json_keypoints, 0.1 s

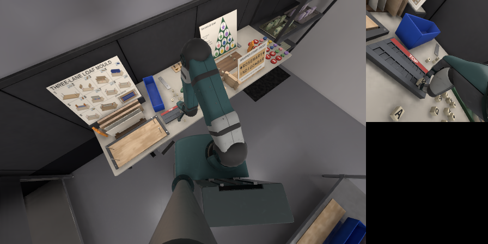R 438 163 46, 8 -5 -100, 88 46 5, 4, tips 18 33 123, 17 59 125, 6 45 62. Base. Head -3 68. Camera -3 171 893, 37 -2 -93, -5 -100 0
{"arm": {"points": [428.2, 168.8, 165.6, 427.0, 157.0, 45.5, 448.3, 168.2, 46.7], "thumb": [18.4, 33.0, 123.4], "index": [16.6, 59.3, 124.9], "middle": [6.2, 44.9, 62.3]}, "base": [0.0, 0.0, 0.000], "head": [-0.046, 1.187]}

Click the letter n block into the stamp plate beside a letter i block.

{"arm": {"points": [427.5, 168.4, 167.7, 428.2, 157.6, 47.8, 445.9, 166.9, 48.7], "thumb": [20.8, 61.1, 111.4], "index": [20.8, 31.4, 111.2], "middle": [6.2, 45.0, 62.2]}}
